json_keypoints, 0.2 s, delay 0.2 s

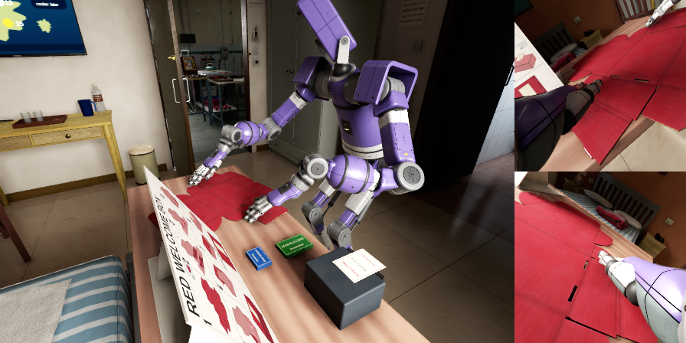R 628 -141 745, 5 10 -99, 98 19 7, 29, tips 55 104 74, 27 143 98, 4 154 102, -18 145 97. L 530 198 743, 5 -10 -99, -98 20 -7, 30, tips 55 -104 75, 27 -143 96, 5 -154 102, -18 -145 98. Base. Camera 906 816 1254, -41 -81 -43, -89 46 -2
{"right": {"points": [620.9, -153.0, 864.1, 603.3, -145.4, 743.1, 651.8, -136.3, 746.7], "thumb": [55.4, 103.7, 74.3], "index": [27.1, 142.7, 98.3], "middle": [4.5, 153.6, 101.9], "ring": [-17.7, 145.1, 97.0]}, "left": {"points": [523.7, 210.2, 862.7, 505.8, 203.4, 741.7, 554.3, 193.6, 745.2], "thumb": [55.4, -103.9, 74.6], "index": [26.6, -143.3, 96.3], "middle": [4.6, -153.7, 101.8], "ring": [-17.6, -144.8, 97.6]}, "base": [0.0, 0.0, 0.000]}

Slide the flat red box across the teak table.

{"right": {"points": [613.6, -150.6, 862.2, 595.4, -143.0, 741.2, 644.4, -133.8, 744.7], "thumb": [55.4, 103.8, 74.2], "index": [27.2, 144.0, 97.2], "middle": [4.3, 152.8, 102.7], "ring": [-17.6, 145.2, 96.9]}, "left": {"points": [519.2, 203.5, 861.1, 501.2, 196.8, 740.1, 549.7, 186.7, 743.6], "thumb": [55.2, -103.9, 74.6], "index": [26.6, -143.7, 95.9], "middle": [4.4, -152.8, 102.7], "ring": [-17.6, -144.9, 97.5]}, "base": [0.0, -0.1, 0.000]}
